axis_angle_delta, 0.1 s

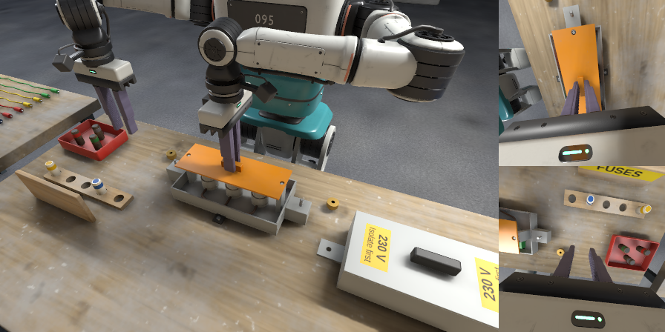R 435 -252 128, 1 0 -100, 4 -100 0, 36. L 423 49 109, 0 0 -100, 100 4 0, 13. Base. Camera 807 294 521, -65 -34 -68, -45 89 -2

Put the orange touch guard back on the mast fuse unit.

right position: 0.0 0.0 0.0
left position: 0.0 0.0 -0.9; rotation: -0.28 -0.95 0.13 0.1; gripper: 0.0
base: 0.0 0.0 0.0
